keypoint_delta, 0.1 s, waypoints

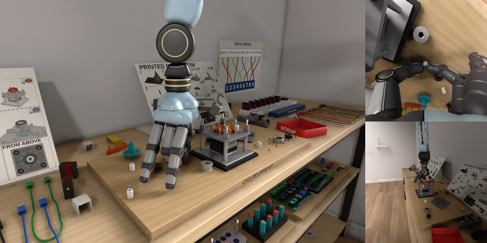R -12 253 515, 0 100 0, -40 0 -91, 4, tips 0 -16 158, 30 107 170, 0 11 160, -30 111 168. Camera 293, 0 29 96, 100 1 0

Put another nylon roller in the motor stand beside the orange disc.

R506458505499499495503500504t500507496i500494504m500489493r500499501
